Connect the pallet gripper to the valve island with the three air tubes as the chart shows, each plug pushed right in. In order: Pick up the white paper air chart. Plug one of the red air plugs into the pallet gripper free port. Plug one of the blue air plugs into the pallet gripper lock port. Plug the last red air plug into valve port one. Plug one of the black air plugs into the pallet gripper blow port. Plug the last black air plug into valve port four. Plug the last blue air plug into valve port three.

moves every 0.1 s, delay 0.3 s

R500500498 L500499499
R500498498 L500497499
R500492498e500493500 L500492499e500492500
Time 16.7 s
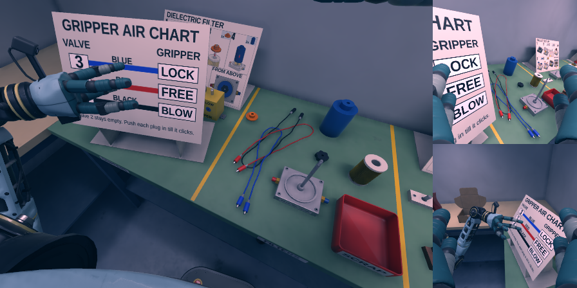C552 R520501287412507546546502589112t519434631i519566631m481566631r481434631e607563267 L457555328590507544544473414112t519566631i519434631m481434631r481566631e411611257

R500484499e500485500 L500484498e500484500
R500475499e500476500 L500475498e500476501
R501468498e499469501 L500468498e497471504
R501467498e499468501 L501467499e497470504
R500468498e499469501 L500467499e498470503
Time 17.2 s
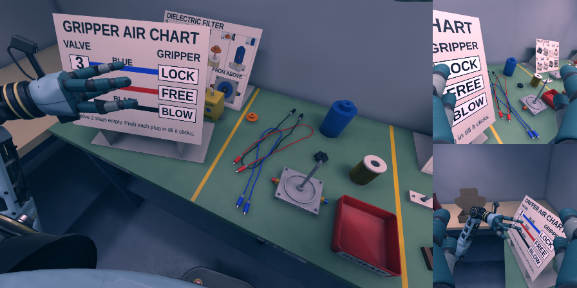C552 R520501287412507546546502589112t519434631i519566631m481566631r481434631e607562267 L457555328590507544544473414112t519566631i519434631m481434631r481566631e411611257

R500470499e500471500 L500470499e500471501
R500471499e500472500 L500471499e501471500
R501471498e500472500 L501471498e501471499
R501470498e500471500 L501470498e500470500
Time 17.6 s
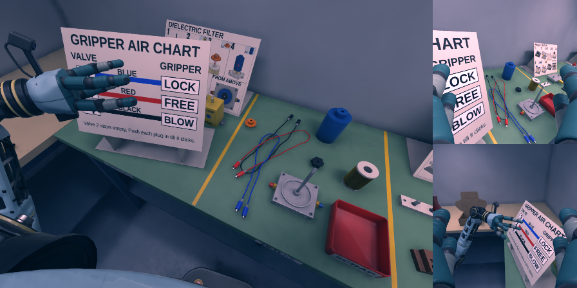C552 R520499287412507546546502589112t519434631i519566631m481566631r481434631e607560268 L457553328590507544544473414112t519566631i519434631m481434631r481566631e410609258

R501470498e500471500 L500470498e500471500
R500471498e500472500 L500471499e500471500
R500475499e501475499 L500474499e502473497
R500481499e501482498 L500481499e503478495
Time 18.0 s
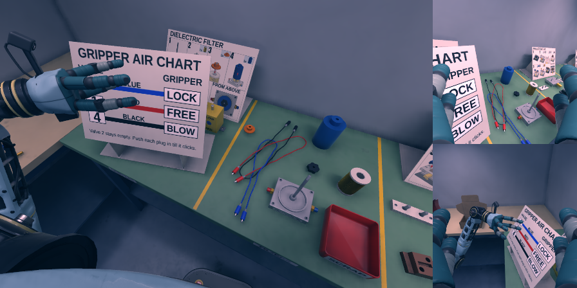C552 R520499287412507546546502589112t519434631i519566631m481566631r481434631e607561268 L457553328590507544544473414112t519566631i519434631m481434631r481566631e410611258

hold
hold
hold
hold
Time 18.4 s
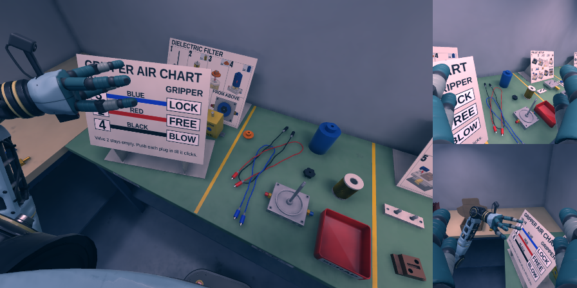C552 R520500287412507546546502589112t519434631i519566631m481566631r481434631e607562267 L457554328590507544544473414112t519566631i519434631m481434631r481566631e411611257

R500499498
B499503500
B498510501
L499499498 B496519502
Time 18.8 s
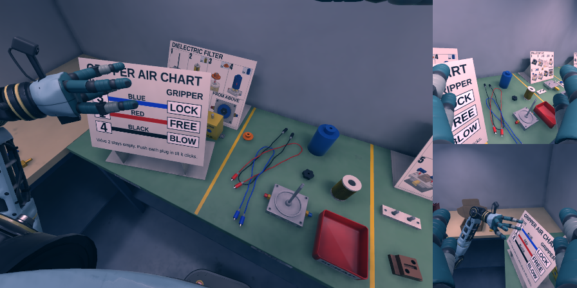C552 R520501287412507546546502589112t519434631i519566631m481566631r481434631e607563267 L456555328590507544544473414112t519566631i519434631m481434631r481566631e411611257

B494527503
B492535504
B491542505
B489548505
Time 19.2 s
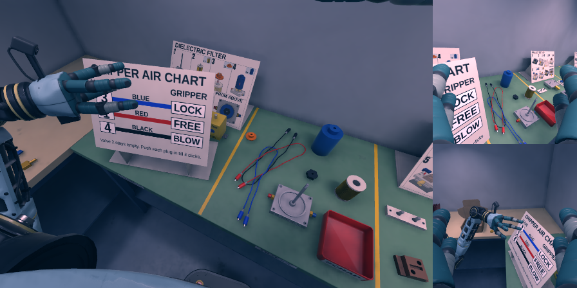C552 R520501287412507546546503589112t519434631i519566631m481566631r481434631e606563267 L456555328589507544544473414112t519566631i519434631m481434631r481566631e410611257

B488553506
B487557506
B487561507
B486563507
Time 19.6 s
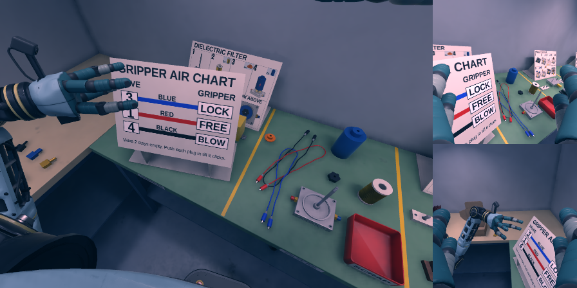C552 R520501287412507546546502589112t519434631i519566631m481566631r481434631e609563267 L456555328590507544544473414112t519566631i519434631m481434631r481566631e414611257

B486564507
B486563507
B486562507
B486559506
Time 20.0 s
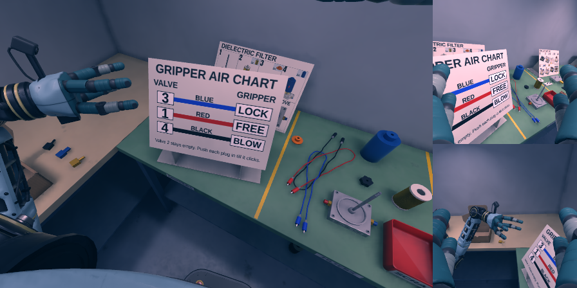C552 R520501287412507546546502589112t519434631i519566631m481566631r481434631e610563267 L456555328590507544544473414112t519566631i519434631m481434631r481566631e414611257

B487555506
B489550506
B490545505
B492538504
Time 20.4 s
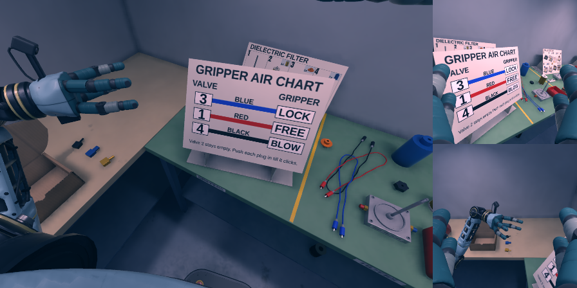C552 R520501287412507546546502589112t519434631i519566631m481566631r481434631e611563267 L457555328590507544544473414112t519566631i519434631m481434631r481566631e415611257

B493531503
B495523503
B497514502
hold
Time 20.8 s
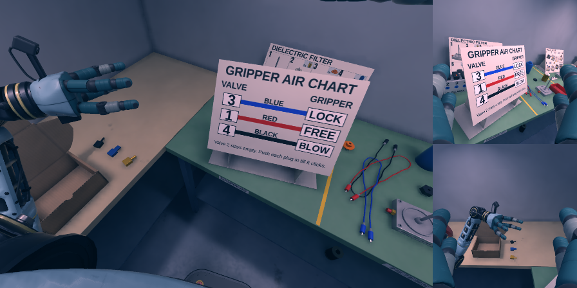C552 R520501287412507546546502589112t519434631i519566631m481566631r481434631e608563267 L457555328590507544544473414112t519566631i519434631m481434631r481566631e412611257

hold
hold
hold
hold
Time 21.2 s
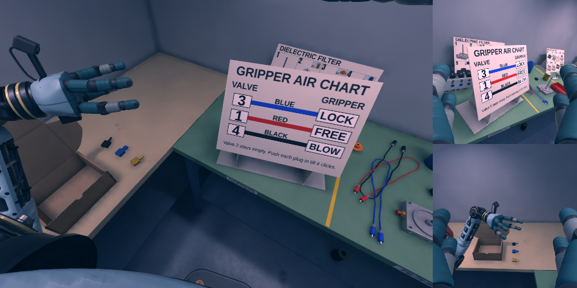C552 R521501287412507546546502589112t519434631i519566631m481566631r481434631e608563267 L457555328590507544544473414112t519566631i519434631m481434631r481566631e412611257

hold
hold
hold
hold
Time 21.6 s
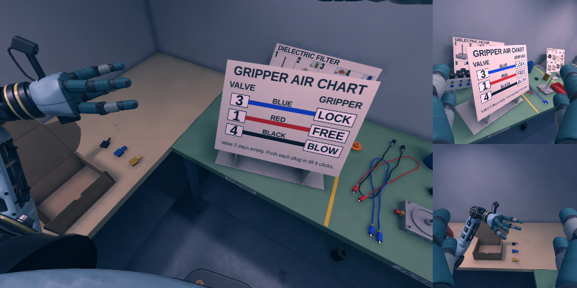C552 R520501287412507546546502589112t519434631i519566631m481566631r481434631e606563267 L456555328590507544544473414112t519566631i519434631m481434631r481566631e410611257

hold
R500502498498499501500
R497506497493496502500
R495513496484492504500e498510499
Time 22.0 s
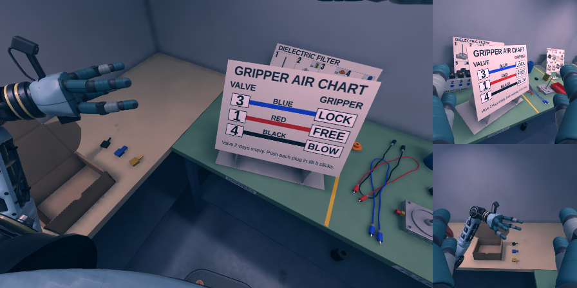C552 R520501287412507546546502589112t519434631i519566631m481566631r481434631e607563267 L457555328590507544544473414112t519566631i519434631m481434631r481566631e411611257

R493520494474486507500e498518497
R493526491464481510500e498526494
R494529486453475513500e496532492
R497528482443471516500e494539489
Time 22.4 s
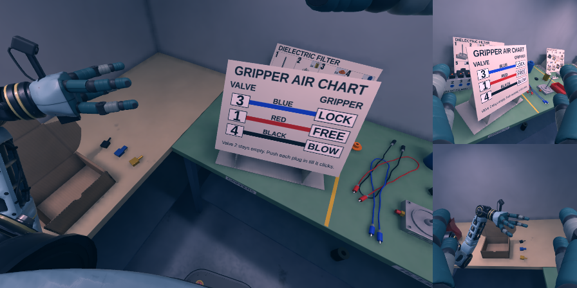C552 R519503286409509541542512590112t519434631i519566631m481566631r481434631e607564267 L457555328590507544544473414112t519566631i519434631m481434631r481566631e411611257

R502523479433466519500e492544485
R510515480424461522500e489548481
R521506485417456525500e487551475
R534499497411452528500e485553469
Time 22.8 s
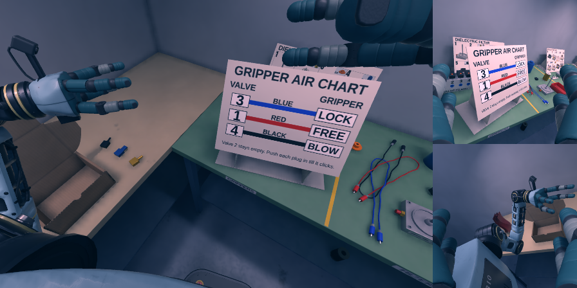C552 R517512282401508510513561578112t519434631i519566631m481566631r481434631e606573265 L456555328590507544544473414112t519566631i519434631m481434631r481566631e411611257

R549496514407447532500e483553462
R563501536405443536500e481552456
R574514557406440542500e478549450
R581537576408438548500e476545445
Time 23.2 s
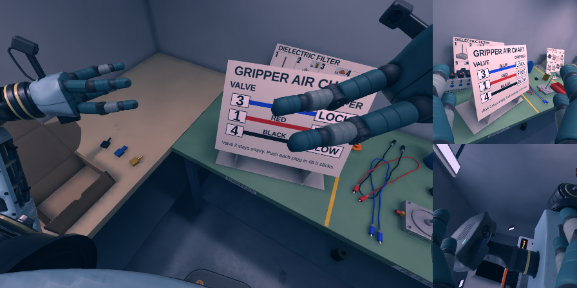C552 R524514277409471472471596495112t519434631i519566631m481566631r481434631e602589257 L456555328590507544544473414112t519566631i519434631m481434631r481566631e411611257

R583566588413438554500e475540441
R580598591419439561500e474533438
R571628585425444566500e473526437
R557654570432450571500e473520437
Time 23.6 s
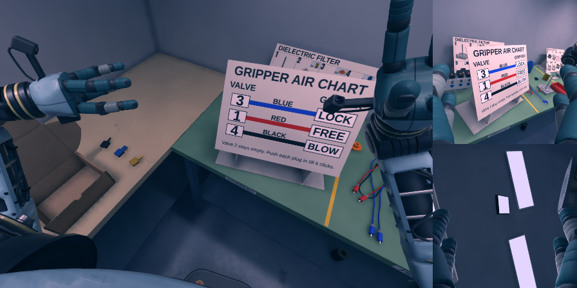C552 R547517295453413490478523405112t519434631i519566631m481566631r481434631e597605242 L456555328590507544544473414112t519566631i519434631m481434631r481566631e411611257

R542670548439458573500e474514439
R526677525445467572500e476508441
R513674502451476568500e479502445
R503663483456484560500e483498450
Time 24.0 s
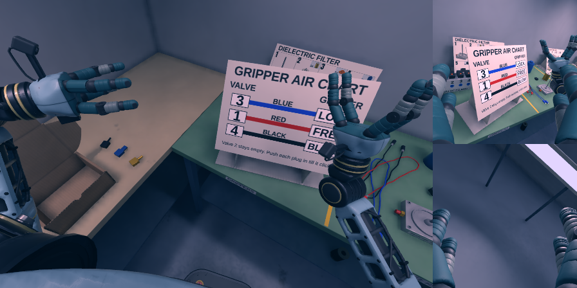C552 R570556323505416554548454425112t519434631i519566631m481566631r481434631e590613223 L456555328590507544544473414112t519566631i519434631m481434631r481566631e411611257

R498646469461491551500e488494455
R496623462466495540500e493492462
R497596462472498530500e496491470
R497568468480499520500e498493478
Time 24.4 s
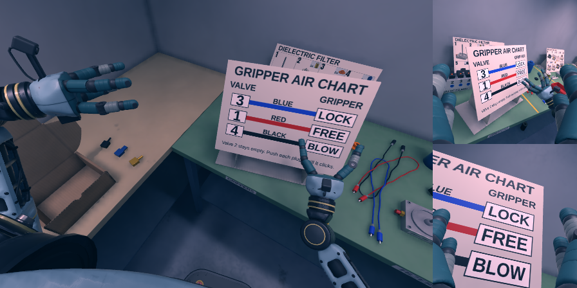C552 R576611326527469591591476465112t519434631i519566631m481566631r481434631e584615206 L457555328590507544544473414112t519566631i519434631m481434631r481566631e411611257

R499541478487500512500e499495487
hold
R500508495
hold
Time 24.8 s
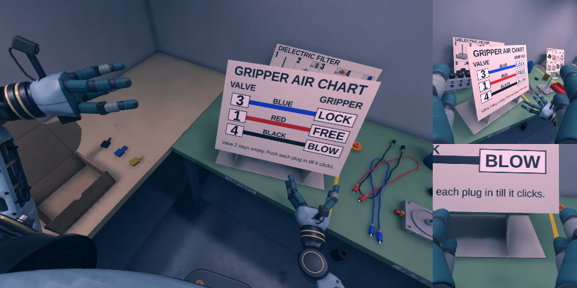C552 R575640316528503596596497472112t519434631i519566631m481566631r481434631e583612196 L457555328590507544544473414112t519566631i519434631m481434631r481566631e411611257

hold
hold
hold
hold
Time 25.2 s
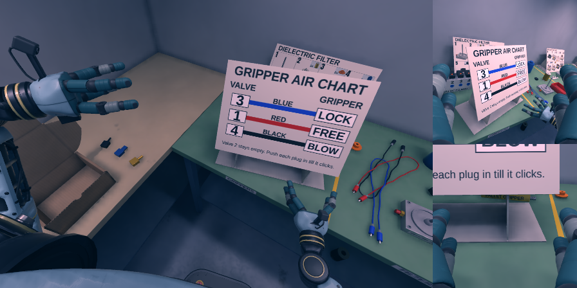C552 R575645314528510596596500472112t519434631i519566631m481566631r481434631e583612194 L457555328590507544544473414112t519566631i519434631m481434631r481566631e411611257

hold
R501499499
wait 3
R502503504t500511500i500489500m500489500r500511500
R505507511t500512500i500488500m500488500r500512500
R509513522t500511500i500489500m500489500r500511500
R512517529t500511499i500490499m500490499r500510499
R514518534t500511500i500489500m500489500r500511500
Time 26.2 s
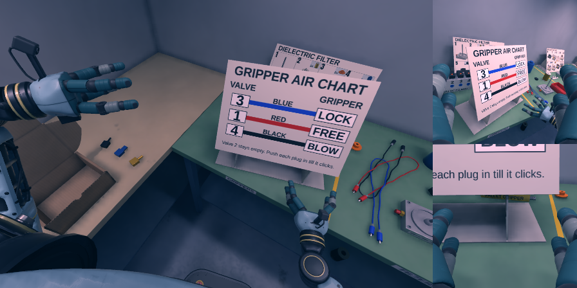C552 R575645314528510596596500472111t519437632i519564631m481564631r481436631e583612194 L457555328590507544544473414112t519566631i519434631m481434631r481566631e411611257

R514516536t500511500i500489500m500489500r500511500
R513511536500500501500t500505500i500489500m500489500r500511500
R512507535t500505500i500496500m500496500r500504500
R511504535t500504500i500496500m500496500r500504500
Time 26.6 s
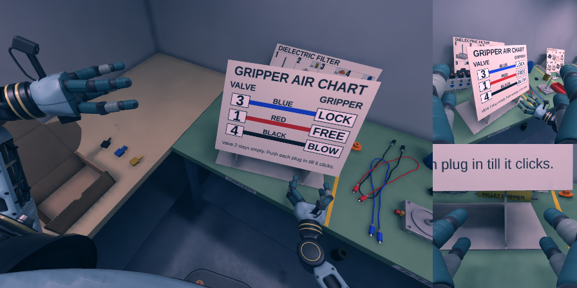C552 R579650323528510596596500472077t519455631i519547631m481547631r481453631e582615202 L457555328590507544544473414112t519566631i519434631m481434631r481566631e411611257

R510503534i500496500m500496500r500504500
R509501529t500509499i500486499m500486499r500514499
R507501523t500503500i500496500m500496500r500504500
R505500514t500498500i500502500m500502500r500498500
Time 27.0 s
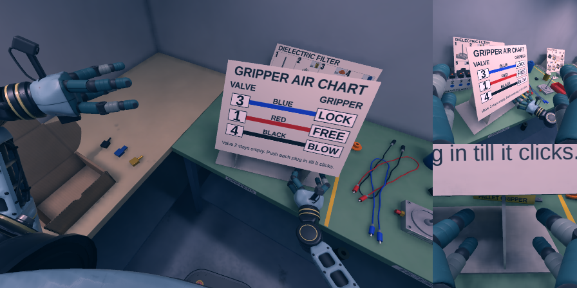C552 R582653334528509596596500472064t519460631i519541631m481541631r481459631e581617212 L457555328590507544544473415112t519566631i519434631m481434631r481566631e411611257

hold
hold
hold
hold
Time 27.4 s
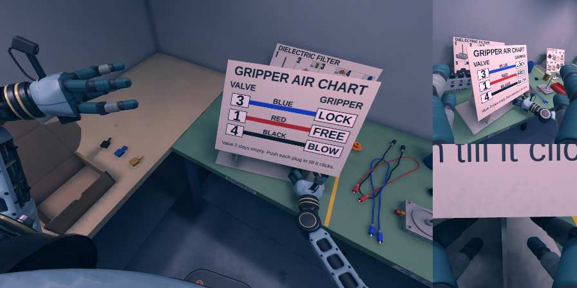C552 R584653342528510596596500472056t519464631i519535631m481535631r481465631e581618220 L457555328590507544544473414112t519566631i519434631m481434631r481566631e411611257

Rt500505500i500495500m500495500r500505500
hold
Rt500505500i500495500m500495500r500505500
Rt500505500i500495500m500495500r500505500
Rt500505500i500495500m500495500r500505500
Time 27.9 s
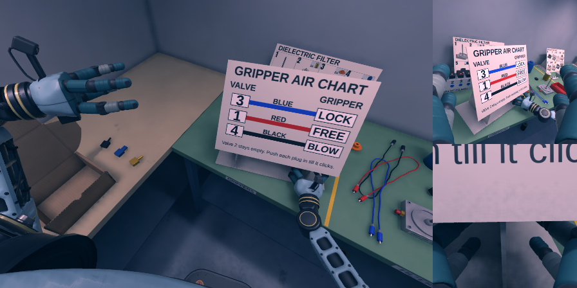C552 R585653343528510596596500472055t519464631i519536631m481536631r481464631e580618221 L457555328590507544544473414112t519566631i519434631m481434631r481566631e411611257

Rt500505500i500495500m500495500r500505500
Rt500505500i500495500m500495500r500505500
Rt500505500i500494500m500494500r500506500
Rt500505500i500494500m500494500r500506500
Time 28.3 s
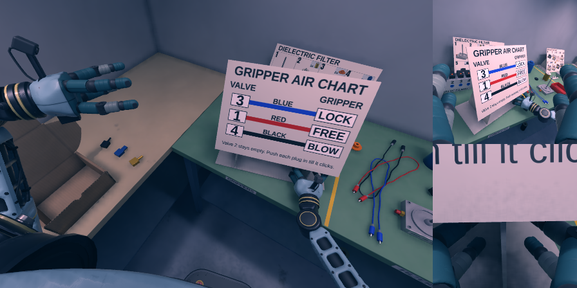C552 R585653343528510596596500472045t519470631i519531631m481531631r481469631e580618221 L457555328590507544544473414112t519566631i519434631m481434631r481566631e411611257

Rt500505500i500494500m500494500r500506500
Rt500505500i500494500m500494500r500506500
Rt500505500i500494500m500494500r500506500
Rt500505500i500494500m500494500r500506500
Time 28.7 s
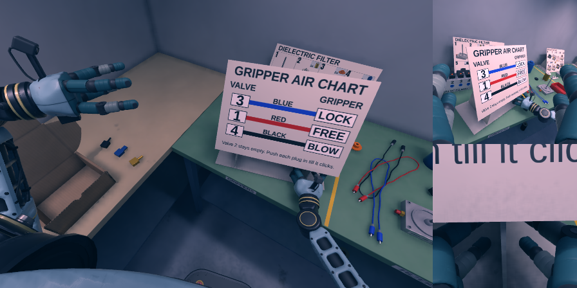C552 R585653343528510596596500472031t519477631i519524631m481524631r481476631e580618221 L457555328590507544544473414112t519566631i519434631m481434631r481566631e411611257

Rt500505500i500494500m500494500r500506500
Rt500505500i500494500m500494500r500506500
Rt500505500i500494500m500494500r500506500
Rt500505500i500494500m500494500r500506500
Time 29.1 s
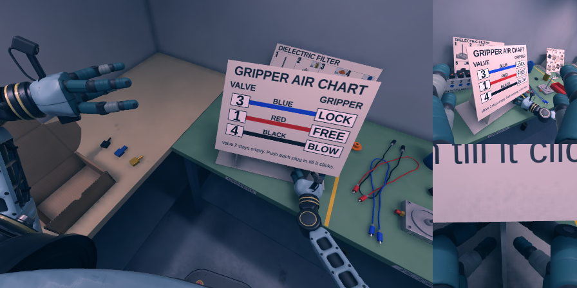C552 R585653343528510596596500472018t519483631i519517631m481517631r481483631e580618221 L457555328590507544544473414112t519566631i519434631m481434631r481566631e411611257

Rt500505500i500494500m500494500r500506500
Rt500505500i500494500m500494500r500506500
Rt500505500i500495500m500495500r500501500
Rt500504498i500493497m500493497r500508497
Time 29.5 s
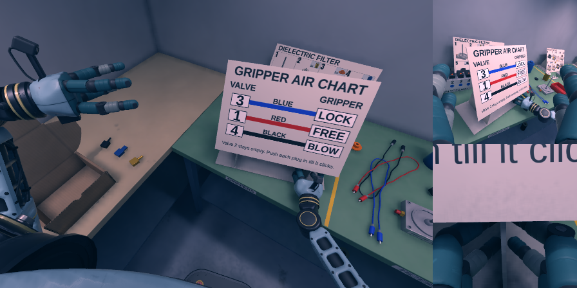C552 R585653343528510596596500472005t519489631i519510631m481510631r481490631e580618221 L457555328590507544544473414112t519566631i519434631m481434631r481566631e411611257

Rt500512494i500480489m500480489r500521489
Rt500519488i500470479m500470479r500531479
Rt500521487i500468477m500468477r500533476
hold
Rr500532477
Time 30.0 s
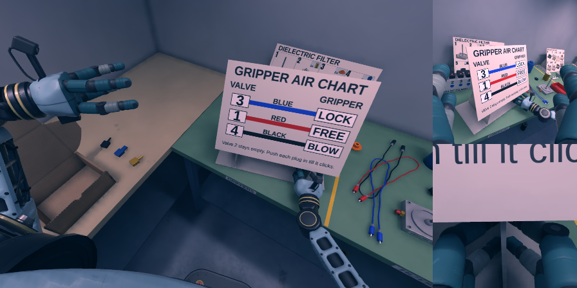C552 R585653343528510596596500472000t519492631i519507632m481507632r481492632e580618221 L457555328590507544544473414112t519566631i519434631m481434631r481566631e411611257

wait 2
R500497498
R500494497
R500487496
R499480495502500500500e503499491
R499473493503500501500
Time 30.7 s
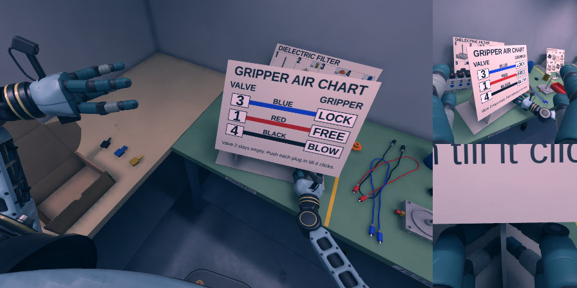C552 R585653343528510596596501472000t519493630i519506631m481506631r481493631e580618221 L457555328590507544544473414112t519566631i519434631m481434631r481566631e411611257

R498468491505500502500
R498465490507500503500i500471479m500468477r500531478
R497465489508500504500
R497470490507500504500i500473480r500528480
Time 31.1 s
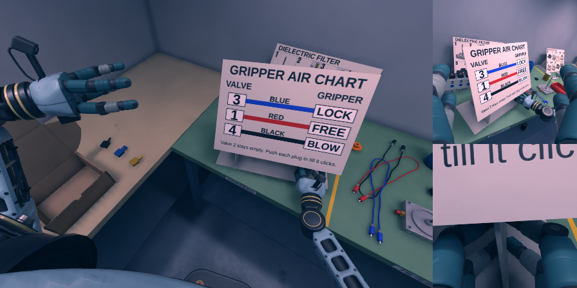C552 R584647341528509596596501472000t518492630i519504630m481507631r481494631e581617218 L457555328590507544544473414112t519566631i519434631m481434631r481566631e411611257

R498477492506500503500
R499486495
hold
hold
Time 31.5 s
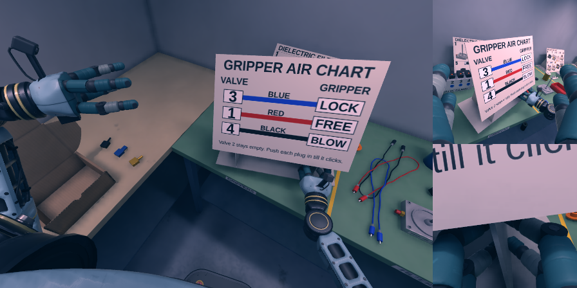C552 R583638339528504596596505472000t518491631i519503630m481508631r481496630e581617213 L457555328590507544544473414112t519566631i519434631m481434631r481566631e411611257

hold
hold
R500494497502500503500
R500489496503500505500
